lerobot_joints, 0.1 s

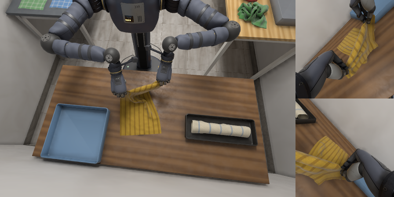R joints 88 31 -89 112 -130 78 -106, 540 -35 149, 5 1 -100, 98 19 5, 0, tips 14 33 124, 17 48 124, 5 45 124, -13 47 121, -28 49 109. L joints 83 57 -83 133 57 -79 66, 450 161 136, -6 1 -100, -98 20 6, 0, tips 14 -39 125, 18 -52 126, 3 -53 125, -12 -47 122, -27 -49 110. Torso joints 692. Base. Camera 815 125 877, -32 -4 -95, -4 100 -3
{"right_j1.pos": 88.2, "right_j2.pos": 30.5, "right_j3.pos": -88.8, "right_j4.pos": 112.0, "right_j5.pos": -129.5, "right_j6.pos": 78.2, "right_j7.pos": -105.5, "right_grip.pos": 0, "right_thumb_x.pos": 13.9, "right_thumb_y.pos": 32.8, "right_thumb_z.pos": 123.6, "right_index_x.pos": 17.4, "right_index_y.pos": 47.6, "right_index_z.pos": 124.5, "right_middle_x.pos": 4.8, "right_middle_y.pos": 44.9, "right_middle_z.pos": 124.2, "right_ring_x.pos": -12.8, "right_ring_y.pos": 47.2, "right_ring_z.pos": 121.2, "right_little_x.pos": -27.9, "right_little_y.pos": 49.1, "right_little_z.pos": 109.5, "left_j1.pos": 82.7, "left_j2.pos": 56.6, "left_j3.pos": -83.1, "left_j4.pos": 132.6, "left_j5.pos": 57.2, "left_j6.pos": -78.9, "left_j7.pos": 66.1, "left_grip.pos": 0, "left_thumb_x.pos": 14.5, "left_thumb_y.pos": -39.5, "left_thumb_z.pos": 124.9, "left_index_x.pos": 18.3, "left_index_y.pos": -52.4, "left_index_z.pos": 126.0, "left_middle_x.pos": 3.4, "left_middle_y.pos": -52.8, "left_middle_z.pos": 125.1, "left_ring_x.pos": -12.4, "left_ring_y.pos": -46.7, "left_ring_z.pos": 121.9, "left_little_x.pos": -27.3, "left_little_y.pos": -48.9, "left_little_z.pos": 109.6, "t1.pos": 692.3, "forward.pos": 0.0, "left.pos": 0.0, "turn_left.pos": 0.0}

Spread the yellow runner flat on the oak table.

{"right_j1.pos": 86.2, "right_j2.pos": 27.9, "right_j3.pos": -90.1, "right_j4.pos": 105.2, "right_j5.pos": -132.5, "right_j6.pos": 72.9, "right_j7.pos": -108.5, "right_grip.pos": 0, "right_thumb_x.pos": 16.9, "right_thumb_y.pos": 52.9, "right_thumb_z.pos": 116.6, "right_index_x.pos": 19.5, "right_index_y.pos": 36.0, "right_index_z.pos": 119.8, "right_middle_x.pos": 4.9, "right_middle_y.pos": 40.5, "right_middle_z.pos": 121.8, "right_ring_x.pos": -12.7, "right_ring_y.pos": 47.0, "right_ring_z.pos": 121.1, "right_little_x.pos": -27.6, "right_little_y.pos": 49.9, "right_little_z.pos": 109.4, "left_j1.pos": 80.0, "left_j2.pos": 57.4, "left_j3.pos": -84.0, "left_j4.pos": 127.8, "left_j5.pos": 53.6, "left_j6.pos": -73.6, "left_j7.pos": 62.4, "left_grip.pos": 0, "left_thumb_x.pos": 17.4, "left_thumb_y.pos": -63.2, "left_thumb_z.pos": 115.1, "left_index_x.pos": 19.3, "left_index_y.pos": -37.1, "left_index_z.pos": 120.5, "left_middle_x.pos": 4.1, "left_middle_y.pos": -47.0, "left_middle_z.pos": 122.2, "left_ring_x.pos": -12.4, "left_ring_y.pos": -46.6, "left_ring_z.pos": 121.9, "left_little_x.pos": -27.4, "left_little_y.pos": -48.9, "left_little_z.pos": 109.6, "t1.pos": 692.3, "forward.pos": 0.1, "left.pos": 0.0, "turn_left.pos": 0.0}
